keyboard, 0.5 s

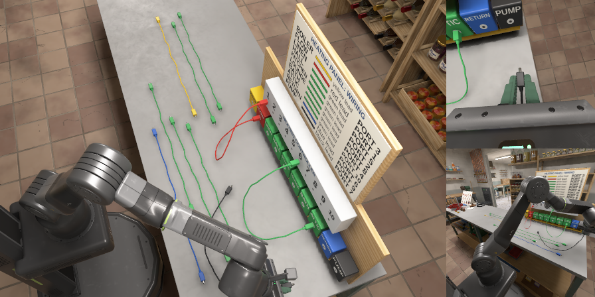R 157 1046 219, 55 82 13, 23 0 -97, 13. Base. Camera 1178, 0 85 52, 100 0 0

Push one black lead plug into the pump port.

> d92 f35 w33 i1 q6 l2 x13
